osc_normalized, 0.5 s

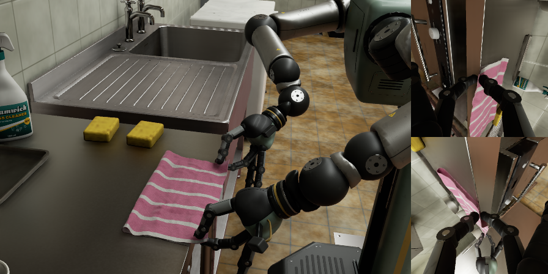R 441 358 22, 65 59 -48, -62 5 -78, 0, tips 0 -9 147, 23 103 129, 0 8 148, -23 102 129. L 447 633 24, 79 -4 -61, 61 -4 79, 0, tips 0 7 146, 23 -99 132, 0 -10 148, -23 -100 131. Camera 381 1247 529, 11 -89 -45, -99 -14 4

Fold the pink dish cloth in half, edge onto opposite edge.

[0.137, -0.009, 0.178, 0.009, 0.077, 0.000, 1.00, 0.000, 0.057, -0.028, 0.000, -0.064, 0.052, 0.000, -0.083, -0.041, 0.000, -0.069, 0.058, 0.106, -0.008, 0.180, 0.009, 0.073, -0.001, 1.00, 0.000, 0.000, 0.000, 0.000, 0.042, 0.030, 0.000, 0.000, 0.000, 0.000, 0.050, 0.034]
